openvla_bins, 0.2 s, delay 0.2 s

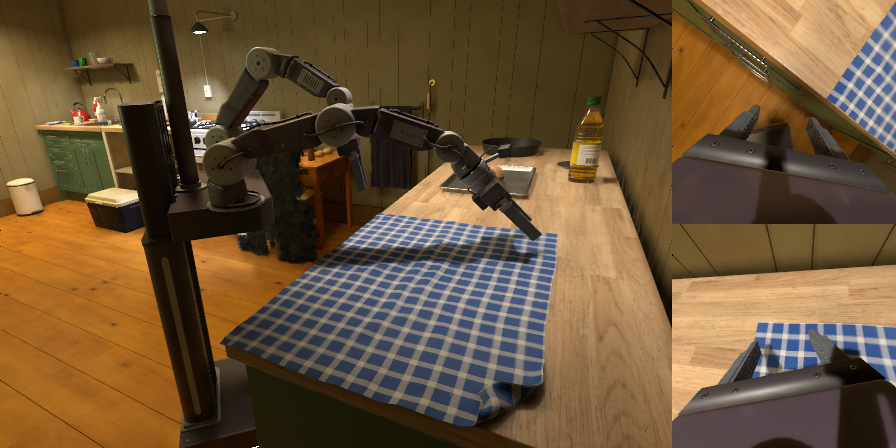R 440 4 913, 73 68 9, -21 35 -91, 83. L 81 -123 1232, 27 93 24, -11 27 -95, 81. Camera 1297, -5 -93 -35

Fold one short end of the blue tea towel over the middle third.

136 127 131 125 129 118 174 134 136 112 125 155 123 155
